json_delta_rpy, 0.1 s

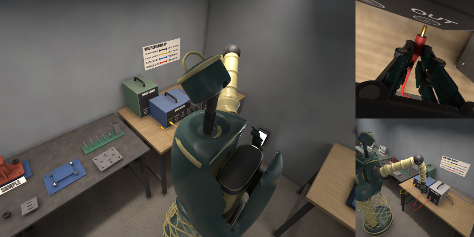R 565 -604 69, 15 -1 -99, -9 -100 0, 15. Base. Camera -216 487 1124, 51 -57 -64, -74 -68 1

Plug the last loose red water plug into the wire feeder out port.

{"arm": {"position": {"x": 1.2, "y": 0.1, "z": -0.3}, "grip": 0.00}}
